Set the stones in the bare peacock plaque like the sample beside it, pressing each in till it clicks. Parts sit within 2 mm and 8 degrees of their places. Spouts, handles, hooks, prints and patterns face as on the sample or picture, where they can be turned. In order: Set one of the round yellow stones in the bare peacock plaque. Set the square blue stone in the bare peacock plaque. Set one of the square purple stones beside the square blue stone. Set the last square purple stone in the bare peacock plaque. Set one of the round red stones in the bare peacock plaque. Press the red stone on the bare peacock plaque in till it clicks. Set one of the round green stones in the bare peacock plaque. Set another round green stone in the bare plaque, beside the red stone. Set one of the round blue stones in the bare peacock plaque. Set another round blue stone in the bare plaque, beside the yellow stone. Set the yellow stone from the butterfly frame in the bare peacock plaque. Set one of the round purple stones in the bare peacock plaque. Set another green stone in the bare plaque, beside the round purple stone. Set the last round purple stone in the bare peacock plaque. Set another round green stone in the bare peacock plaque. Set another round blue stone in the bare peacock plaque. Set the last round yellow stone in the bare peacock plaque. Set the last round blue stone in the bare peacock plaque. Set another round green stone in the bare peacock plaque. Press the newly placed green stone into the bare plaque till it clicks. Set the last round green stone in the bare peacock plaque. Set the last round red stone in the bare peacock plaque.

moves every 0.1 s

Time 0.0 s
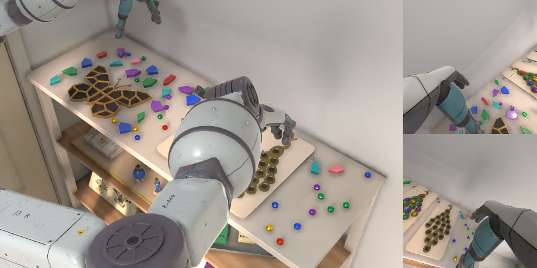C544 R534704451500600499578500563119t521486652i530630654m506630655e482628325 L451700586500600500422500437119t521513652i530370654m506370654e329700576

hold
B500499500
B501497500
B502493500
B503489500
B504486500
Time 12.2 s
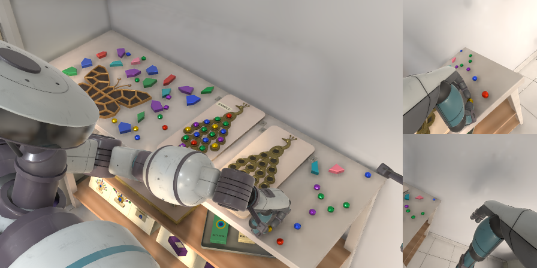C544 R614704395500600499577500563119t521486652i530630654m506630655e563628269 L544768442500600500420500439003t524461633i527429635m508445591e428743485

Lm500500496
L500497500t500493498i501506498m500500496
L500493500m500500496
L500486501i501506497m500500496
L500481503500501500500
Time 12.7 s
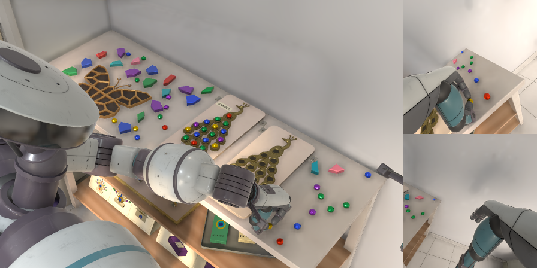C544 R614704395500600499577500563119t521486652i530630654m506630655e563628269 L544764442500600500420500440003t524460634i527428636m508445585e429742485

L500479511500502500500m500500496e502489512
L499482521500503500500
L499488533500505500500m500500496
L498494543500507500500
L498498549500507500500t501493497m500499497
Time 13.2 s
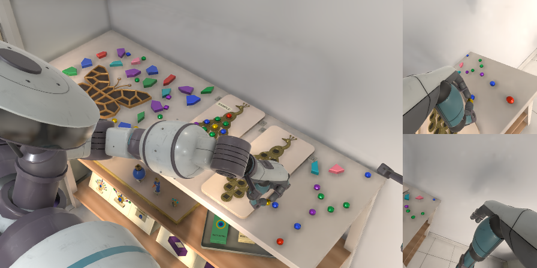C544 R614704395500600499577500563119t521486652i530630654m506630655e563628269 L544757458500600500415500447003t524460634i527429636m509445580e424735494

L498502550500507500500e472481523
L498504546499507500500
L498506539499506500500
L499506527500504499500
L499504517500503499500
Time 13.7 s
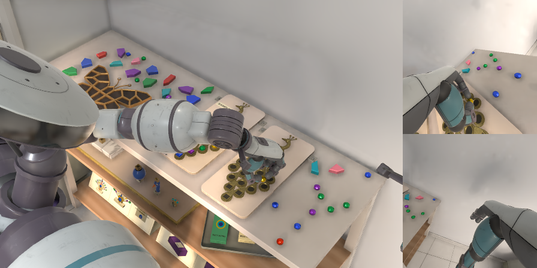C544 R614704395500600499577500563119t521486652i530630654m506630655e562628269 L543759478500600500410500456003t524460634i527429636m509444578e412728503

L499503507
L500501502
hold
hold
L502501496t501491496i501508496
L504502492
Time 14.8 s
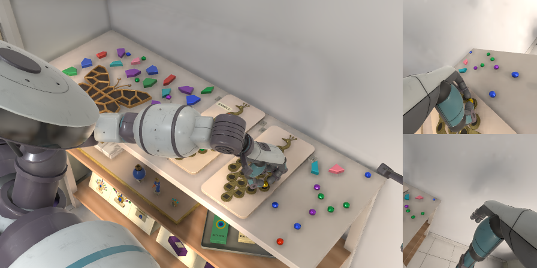C544 R614704395500600499577500563119t521486652i530630654m506630655e563628269 L545763476500600500410500457003t524460634i527428636m509444578e413730502

L500505500
L500506500
L500507500
L500509500
L500511500
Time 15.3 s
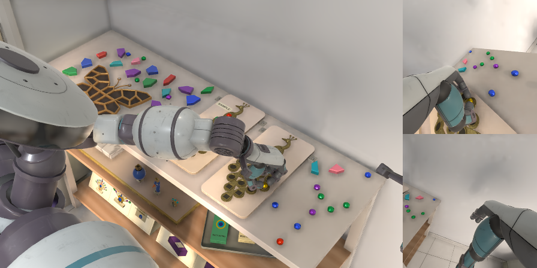C544 R613704394500600499577500563119t521486652i530630654m506630655e563628269 L544764476501600500410500457003t524460633i527428636m509444578e412731501

L500511500
L500511500
hold
hold
L501507500t501493497i501507497e501499502
L500502500t500498499i500502499
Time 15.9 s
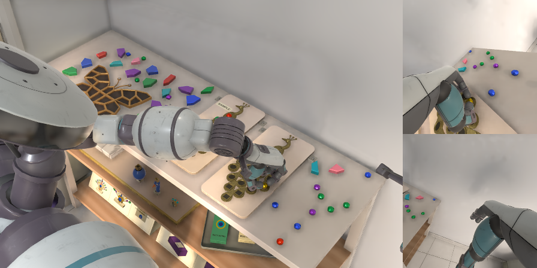C544 R613704394500600499577500563119t521486652i530630654m506630655e563628269 L544765476501600500410500457004t524460633i527428635m509444578e412730501

L500493500t500501500i500499500
L499484502500499500500
L494481509501497500500t500502500
L486487518500494500500t500504500i499493500m500501506
L479494530500491499500t500507500i498490500m500502509
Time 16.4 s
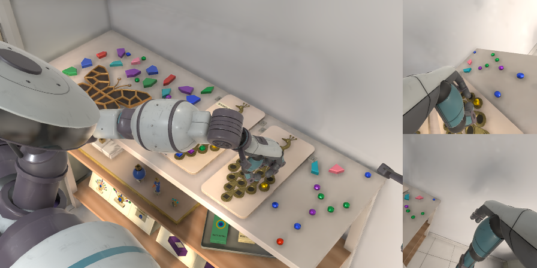C544 R614704394500600499577500563119t521486652i530630654m506630655e562628269 L542758480500600500412500453006t524462633i527426635m509445579e411728504

L473499539500489499500i499491500m500502509e468492509
L470501543500487499500t500502500m500500508e466490509
L470499543500487499500m500499506e467491507
L470500542500487499500e468492506
L470501543500487499500m500500502e469491505
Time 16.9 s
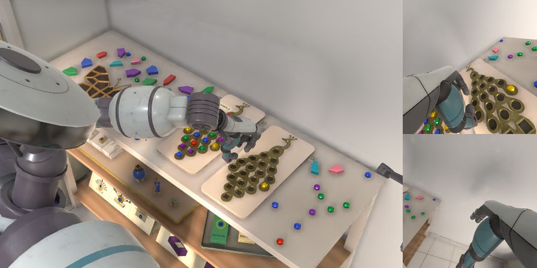C544 R614704395500600499577500563119t521486652i530630654m506630655e562628269 L526758503503600500425502434015t524467633i526417635m509445592e393724508

L470501543500487499500e470490504
L469500543500486499500e472489504
L469500543500486500500e474489503
L470501543500487500500e475490502
L471500543500487499500e476489502
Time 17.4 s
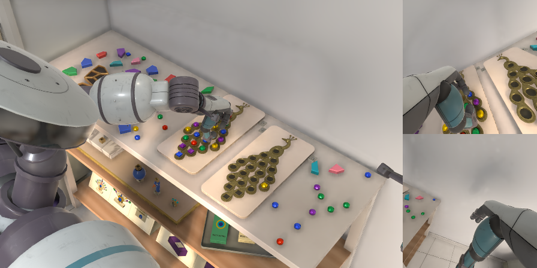C544 R614704395500600499577500563119t521486652i530630654m506630655e562628269 L510758527505600500444503417014t524466633i526417635m509446593e377718510

L470502542500487499500e477489502
L470500543500487499500e479488502
L470500543500487499500e481489501
L469500543500487499500e482490501
L470500542500487499500e484490501
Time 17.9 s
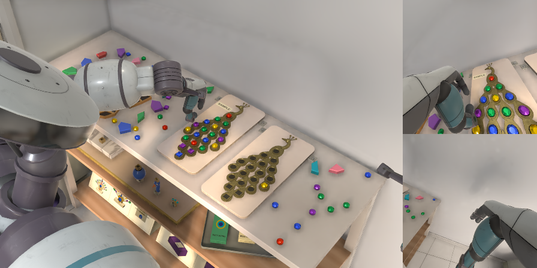C544 R614704395500600499577500563119t521486652i530630654m506630655e562628269 L494758550507600500466503406014t524466633i526417635m509446593e366712511

L470501542501486499500e487490501
L470500543501486499500
L470501542500487500500
L470500543500487500500
L470500543500487499500
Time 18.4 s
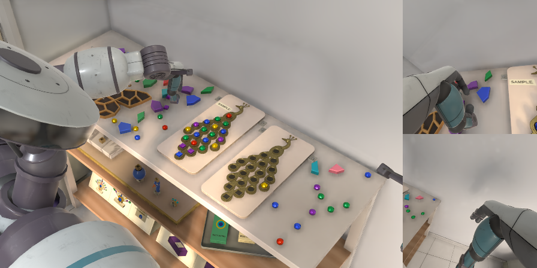C544 R614704395500600499577500563119t521486652i530630654m506630655e562628269 L478758574508600502491503400014t524466633i526417635m509446593e360707511

L470500542501487499500e494492502
L470500542501487499500
L470500543500487499500
L470500543500486499500
L470500542501486500500
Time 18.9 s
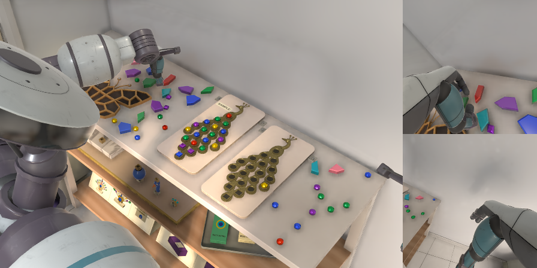C544 R614704395500600499577500563119t521486652i530630654m506630655e562628269 L462758597510599503516502401014t524466633i526417635m509446593e359705512

L471500542501487500500e507497503
L471500543501487499500e509496504
L470500543501487499500
L470501542500487499500
L471500543501487499500
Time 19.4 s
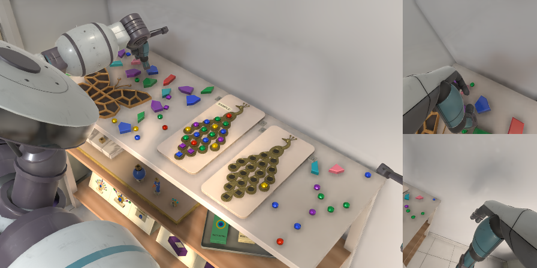C544 R614704395500600499577500563119t521486652i530630654m506630655e563628269 L445758621511599505540500408014t524466633i526417635m509446593e364704514

L471499543501487500500
L472501542501487500500
L473502541501487500500e529494509
L478508533501489500500
L484511524501492500500
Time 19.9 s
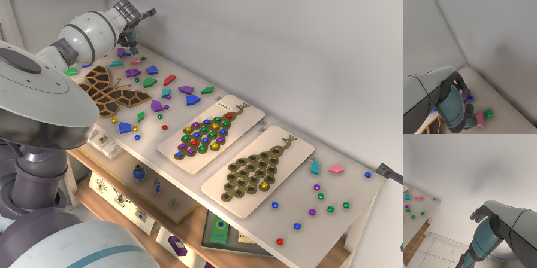C544 R614705395500600499577500563119t521486652i530630654m506630655e563628269 L430760643512599507560499420014t524466633i526417635m509446593e379702518

L492512512
L498509505
L500505501
L501501500
hold
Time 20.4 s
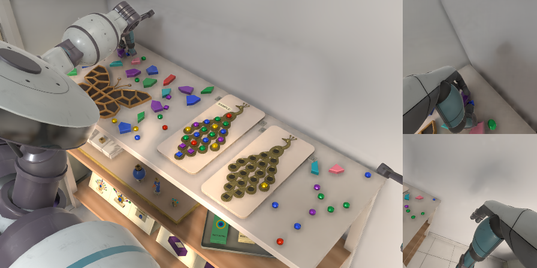C544 R614704395500600499577500563119t521486652i530630654m506630655e563628269 L428764646511599508562499422014t524466633i526417635m509446593e383703518

hold
L499500502502500501500
L497500505503500502500
L494500508505501504500
L493501510506502505500
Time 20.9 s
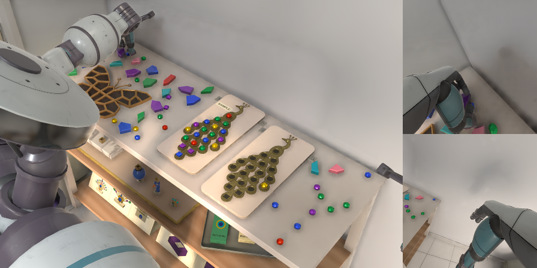C544 R614704395500600499577500563119t521486652i530630654m506630655e562628269 L427764648508599513562505422014t524466633i526417635m509446593e383703518

L494504508505501504500
L496505506504501502500
L498505504
L499505501
hold
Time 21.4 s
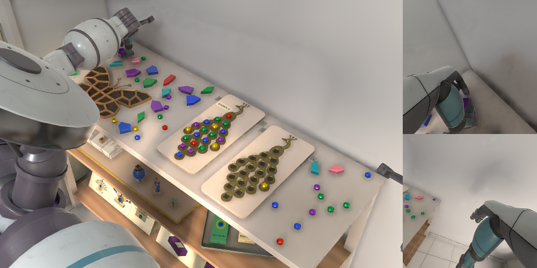C544 R614704395500600499577500563119t521486652i530630654m506630655e562628269 L425766651505598518560512421014t524466632i526417635m509446593e384704518

hold
hold
L501503502500500501500t501501501
L502503505t501501502
L503503508
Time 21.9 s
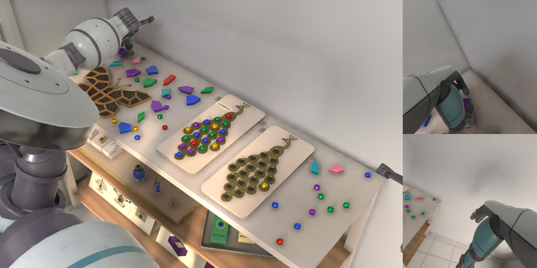C544 R614704394500600499577500563119t521486652i530630654m506630655e563628269 L425766652504598518560512421014t524466632i526417635m509446593e386704518

L504503510t500501502
L504504511
L504504511
L503504508
L502503506t500502501
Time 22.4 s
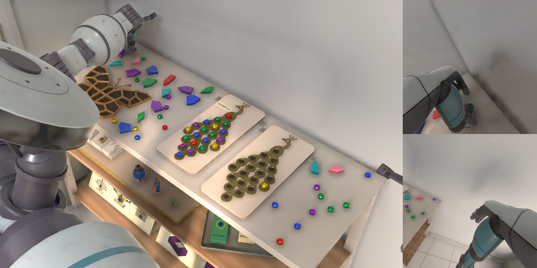C544 R614704394500600499577500563119t521486652i530630654m506630655e563628269 L427766657504598518560512421013t524465633i526417635m509446593e396700520

L501501503
L501498501t500503501
L502496499500500499500
L503495496498500498500t500501500
L506496491495501497500t500499499
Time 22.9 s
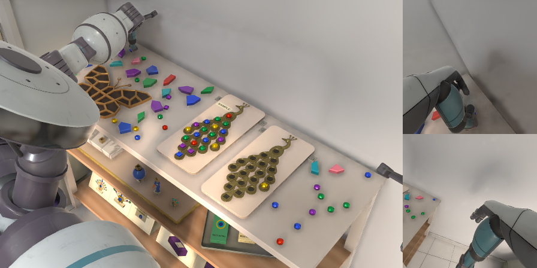C544 R614704395500600499577500563119t521486652i530630654m506630655e563628269 L427764657505598517560510421016t524468634i526417635m509446593e396700520

L509498488494501496500
L509500489495501496500
L506501492496501497500
L503500496497500498500
hold
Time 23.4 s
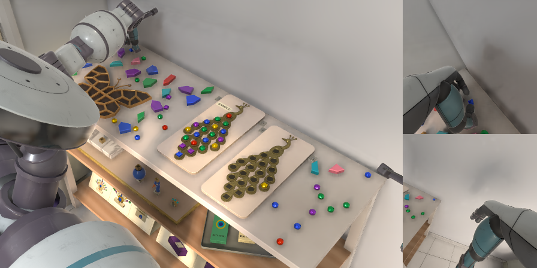C544 R614704395500600499577500563119t521486652i530630654m506630655e562628269 L431764652511599509559500420015t524467633i526417635m509446593e393701520

hold
hold
L499505501
L498510501
L498512501
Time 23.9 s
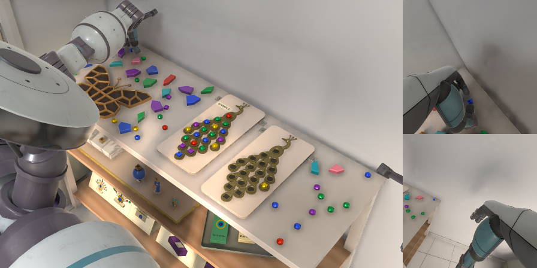C544 R614704395500600499577500563119t521486652i530630654m506630655e562628269 L431766652511599508559500420015t524467633i526417635m509446593e395701520

L498512501
L499509501500499500500
L500505500
hold
L499501500
hold
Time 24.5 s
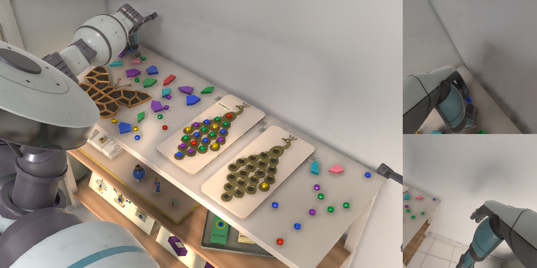C544 R614704395500600499577500563119t521486652i530630654m506630655e562628269 L431769653511599508560500420014t524467633i526417635m509446593e397701520

hold
L500499500t500499500i500501500
L500496500t499496500i500504500
L500496500t500496500
L500497500t500496500i501505500
Li500505500
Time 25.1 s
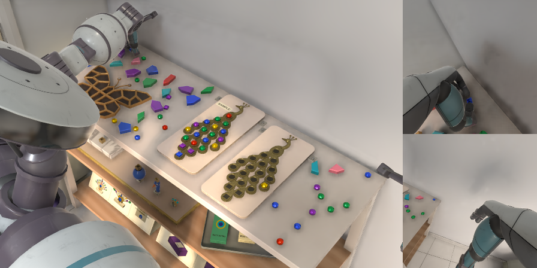C544 R614704395500600499577500563119t521486652i530630654m506630655e562628269 L430768653511599508560500420009t524463633i526421635m509446593e396701520

L500500500t500498500
L500501500t500498500i501505500
L500502501t500498500i501505500
Lt500497500
Lt500496500i500505500
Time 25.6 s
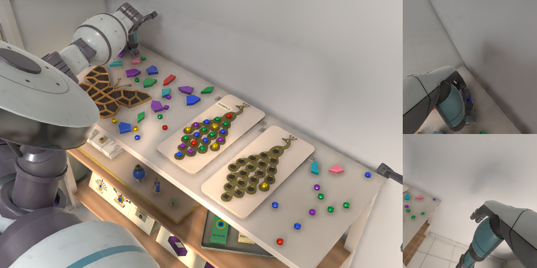C544 R614704395500600499577500563119t521486652i530630654m506630655e562628269 L431768653511599508560500420002t524460633i527429635m509446593e397701520

Lt500501500i499500500
Lt500499499i500502499m500500499
L500500500t501497498i501503498m500500497
L500497500m500501496
L500492499t500496499i500504499m500500496
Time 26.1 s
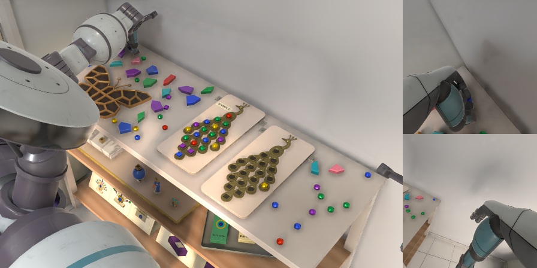C544 R614704395500600499577500563119t521486652i530630654m506630655e563628269 L431768653511599508560500420001t525459633i527429635m509446590e396701520

L500485498m500500496
L501480497500501500500i501504498m500500497
L505480490500503500500t500495498i501505497m500500496e477498499
L509483480500504500500t500494498i501506497m500500496e468502498
L514489469500506500500
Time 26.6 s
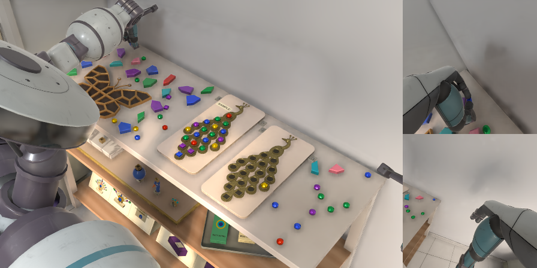C544 R614704395500600499577500563119t521486652i530630654m506630655e562628269 L433758648511599509558501418001t524459633i527430636m509446584e386701519

L519495460499508500500t501493498i501507497m500500497
L521498454499510499500
L522500452499511499500m500499497
L522501452498510500500e468500492
L523500452498510500500
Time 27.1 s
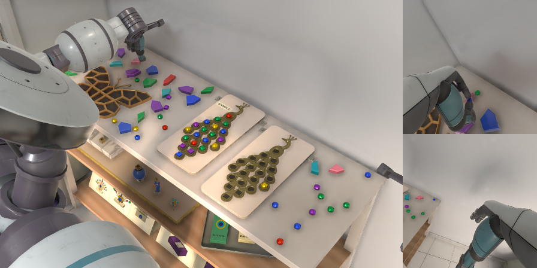C544 R614704395500600499577500563119t521486652i530630654m506630655e562628269 L443757624512599507543501410001t524459634i527430636m509445580e365704514

L523500451498510499500
L523500451499510499500
L523501452499511499500
L523501452498511500500e486496496
L523501451498510500500e489496497
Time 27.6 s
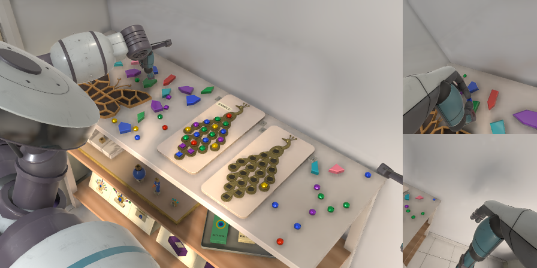C544 R614704395500600499577500563119t521486652i530630654m506630655e562628269 L456757598513599505524501403001t524459634i527430636m509445580e354704511

L523500452499510500500e490498496
L523500452499510499500e491500496
L523500452498510499500e495501497
L523501451498510500500e498503498
L523500452499511500500
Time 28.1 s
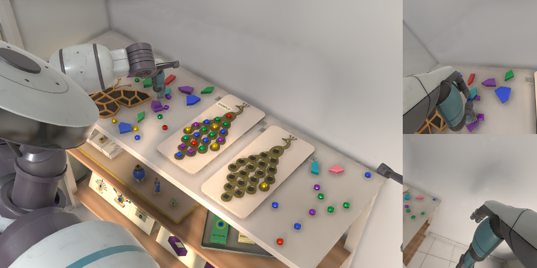C544 R614704395500600499577500563119t521486652i530630654m506630655e562628269 L467757571514599502506501400001t524459634i527429636m509445580e351703509

L523501451499511500500
L523500452499510500500
L523500452499510500500
L523500453499510499500e508509499
L523500452499510499500e510509499
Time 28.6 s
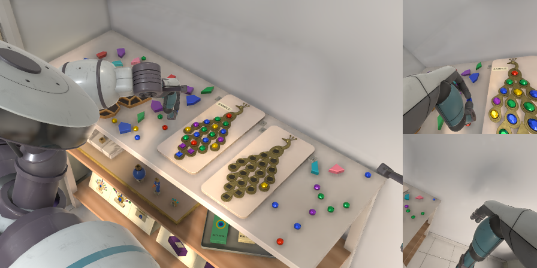C544 R614704395500600499577501563119t521486652i530630654m506630655e563628269 L479757545514599499487501401001t524459634i527429636m509445580e353708508

L523500452499510500500e512512499
L523500452500510500500e515514498
L523501452499510500500
L523500453499510500500
L522500453499510500500
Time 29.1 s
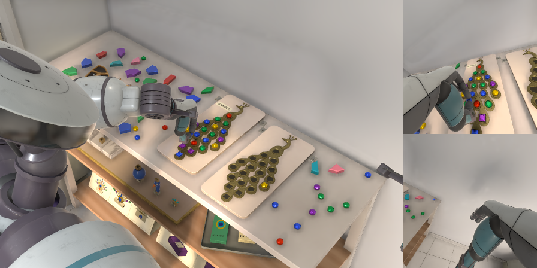C544 R614704395500600499577501563119t521486652i530630654m506630655e563628269 L492757518513599496469500405001t524459634i527429636m509445580e361717507

L523499452500510500500e522516497
L523500452500510500500e524516497
L523500452499510500500e525518495
L522500453499510500500e527519494
L523500452500511500500e528518493
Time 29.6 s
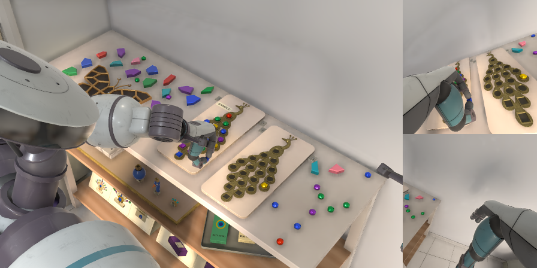C544 R614704395500600499577500563119t521486652i530630654m506630655e563628269 L504757492512599494452500412001t524459634i527429636m509445580e375726504

L522502453500510500500e529518492
L520503458499509499500t501494498i502508495m500499499e526516491
L517507464499508500500e522514492
L512506475499505500500
L507504485499503500500
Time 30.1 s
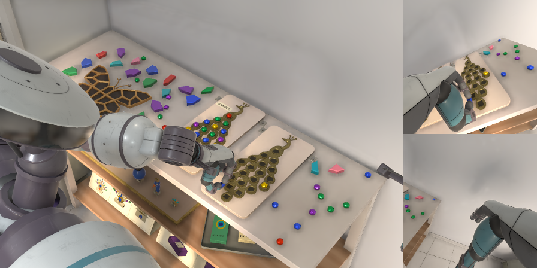C544 R614704395500600499577500563119t521486652i530630654m506630655e563628269 L513759471511599492439500421001t524459634i528430636m509444579e388735499

L503502494
hold
hold
L502501497t500493497i501508495
L505502495t500492496i501510494
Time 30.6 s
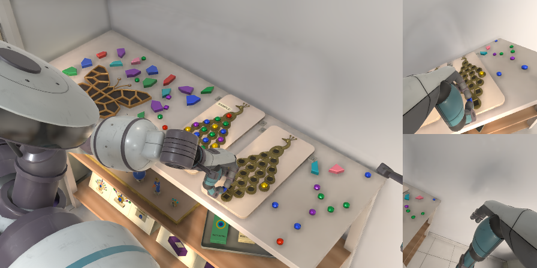C544 R614704395500600499577500563119t521486652i530630654m506630655e563628269 L515760469511599491438500422001t524459634i527430636m509444579e389736499

L506504494t501491496
L505506496i502510494
L503507498
L501506499
L500506500
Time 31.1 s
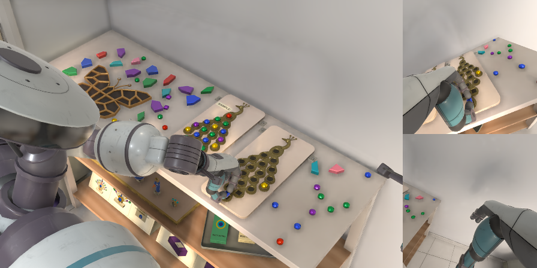C544 R614704395500600499577500563119t521486652i530630654m506630655e563628269 L517763467511599491438500422002t524459634i527430636m509444579e391738497

L500506500
L500506500
L500506500
L499506499
L499508499
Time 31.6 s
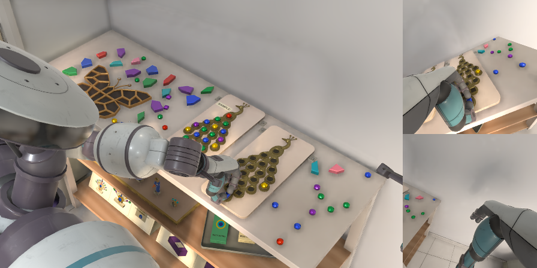C544 R613704394500600499577500563119t521486652i530630654m506630655e563628269 L517765467511599491438500422001t524459633i527429636m509444579e390738496

hold
L499508499
L499508499
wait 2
L499504499t500496499i501506498
L499499499t500500501i500501500
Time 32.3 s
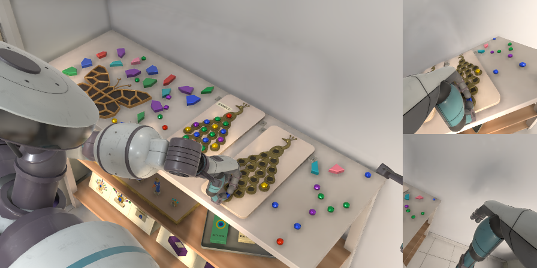C544 R614705395500600499577500563119t521486652i530630654m506630655e563628269 L517765468511599491438500422001t524458633i527429636m509444579e390739496

L499491499t500501500i500499500e503495504
L498483501501500500500e504493507
L495482508501499500500t500502499i500499499e499491508
L491488517500498501500t500505500i499493500m500501506
L486493530500497501500t500508500i499490500m500502509
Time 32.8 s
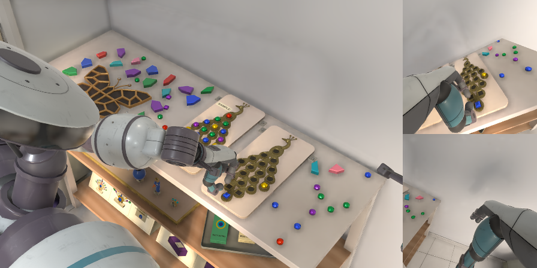C544 R614704394500600499577500563119t521486652i530630654m506630655e562628269 L514758473510599492440500420007t524462633i527425635m509445582e390735499

L481498540501496501500i499491500m500502509
L478500545501495502500m500500507e469479512
L477500545501495502500t500500501m500500505e469477512
L477500545501495502500m500500504e470478510
L477501545501495502500e471479508
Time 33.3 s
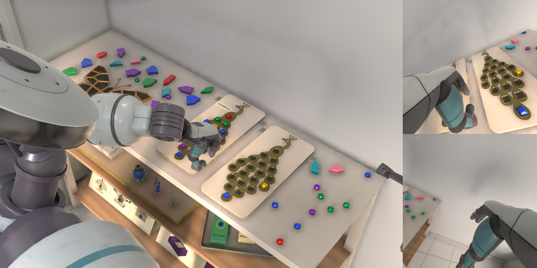C544 R614704395500600499577500563119t521486652i530630654m506630655e562628269 L502758497508600494447499415014t524466634i526418635m509446592e374724505

L478500546501495501500e473479507
L478501546501495501500e475479506
L478500545501495502500e477479506
L478500545501495502500e479479505
L477500545501495502500
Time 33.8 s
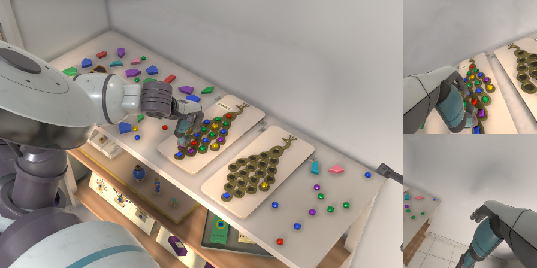C544 R614704395500600499577500563119t521486652i530630654m506630655e562628269 L490758522505600496455499411014t524466634i526418635m509446593e361713509

L477500545501495502500
L478500546502495501500
L478501545502495501500
L478500545501495502500e487482503
L477500545501495502500
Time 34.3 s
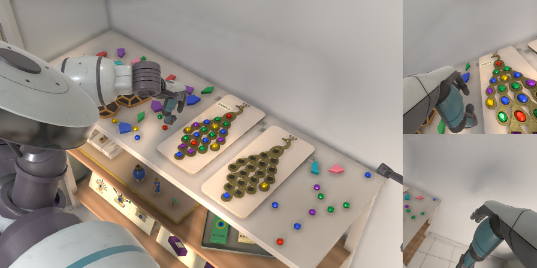C544 R614704395500600499577500563119t521486652i530630654m506630655e562628269 L478758547502600498464499407014t524466634i526418635m509446593e352703510

L478501544501495502500
L479504542501495502500
L484508534501496501500
L488513524502497501500
L493513512
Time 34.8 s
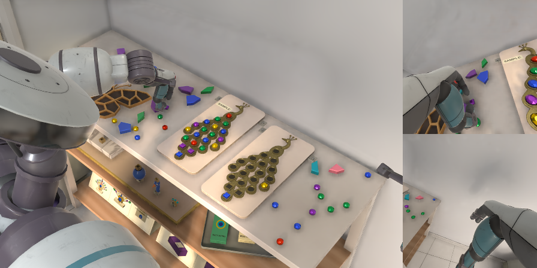C544 R614704395500600499577500563119t521486652i530630654m506630655e562628269 L469762565500600500470500404014t524466634i526418635m509446593e349700510

L498509504
L500504500
hold
hold
hold
L501500504501500499500
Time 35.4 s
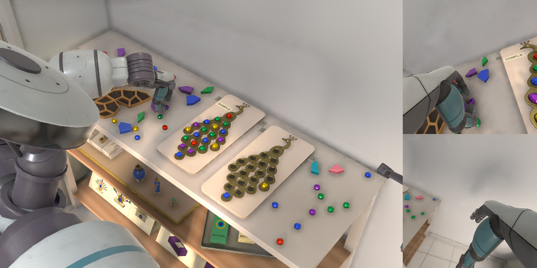C544 R614704395500600499577500563119t521486652i530630654m506630655e562628269 L469764566500600500470500404014t524466634i526418635m509446593e349701510

L502500508503500499500
L503501512505500498500
L504501513507500498500
L504503512507500498500
L503505509505500498500e502502500
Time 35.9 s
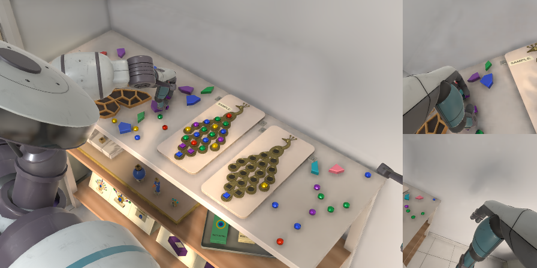C544 R614704395500600499577500563119t521486652i530630654m506630655e562628269 L471764572503599510471510405014t524466634i526418635m509446593e350703510

L501506505
L500504502
L500504500
Lt500501500
hold
Lt500502501
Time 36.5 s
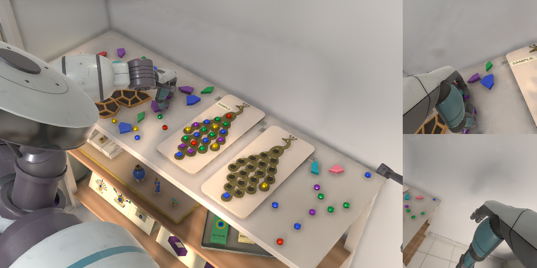C544 R614704394500600499577500563119t521486652i530630654m506630655e562628269 L471766573504599511471512405013t524465632i526418635m509446593e350703510

hold
L502503501
L505502501
L508502502
L510503503
